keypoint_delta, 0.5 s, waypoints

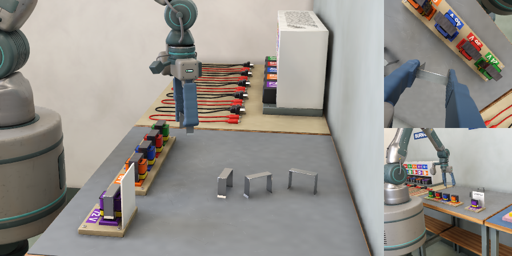R -21 366 1279, 1 100 -1, -30 1 95, 59. Camera 481, 0 29 96, 100 0 0

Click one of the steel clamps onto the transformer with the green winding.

R440512642469501528531498476
